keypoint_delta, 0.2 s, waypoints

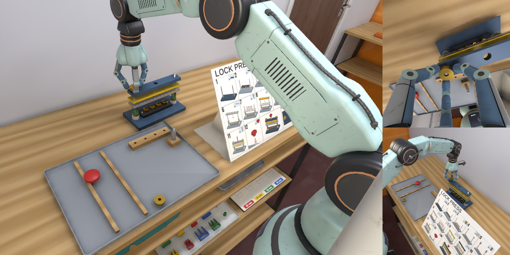R -151 460 747, 0 100 0, 99 0 -16, 31, tips 0 -23 147, 22 11 147, -19 11 146. Base. Camera 612, 6 64 77, 100 -9 0

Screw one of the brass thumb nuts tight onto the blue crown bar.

R500500500496500479503500520t500499500i499501500m499501501 B500500500
